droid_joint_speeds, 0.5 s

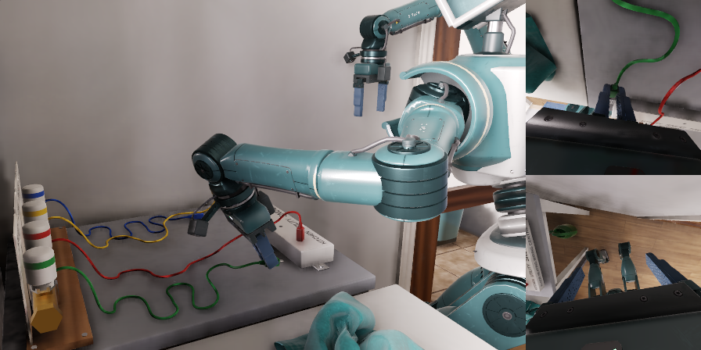R joints 147 26 -122 115 -44 72 -113, 342 -87 236, 0 0 -100, 0 -100 0, 110. L joints 107 113 -110 108 -75 99 -116, 215 478 50, -18 -39 -90, 91 -41 0, 13. Torso joints 314. Base. Camera -274 1049 418, 63 -72 -28, -75 -66 0

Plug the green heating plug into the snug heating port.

[0.00, 0.00, 0.00, -0.01, 0.00, 0.01, 0.00, 0.00, -0.25, -0.02, 0.74, 0.60, -0.22, 0.14, 0.65, 1.00, -0.002, 0.000, 0.000, 0.000]
